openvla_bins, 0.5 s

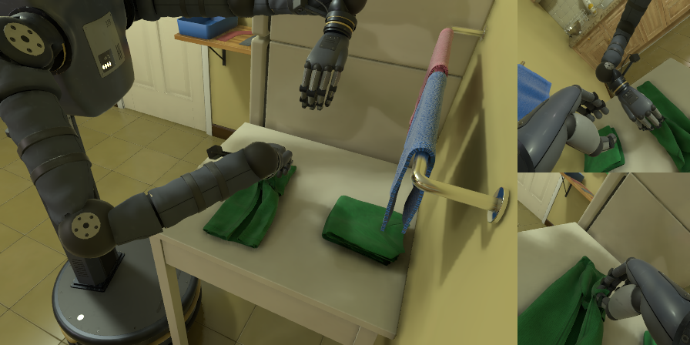R 22 8 898, 4 59 81, 27 -78 56, 0, tips 16 45 121, 20 59 124, 5 59 124, -13 57 122, -27 59 109. L 115 -161 780, -8 83 55, 43 -47 77, 35, tips 15 -22 124, 21 -72 126, 4 -72 125, -12 -73 122, -27 -75 110. Base. Camera 1422, 4 -79 -61

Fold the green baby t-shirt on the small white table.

119 126 140 119 106 111 0 128 128 128 128 128 128 128 128 128 128 128 128 128 128 128 128 128 128 128 128 128 94 128 128 128 128 128 128 128 128 128 128 128 128 128 128 128 128 128 128
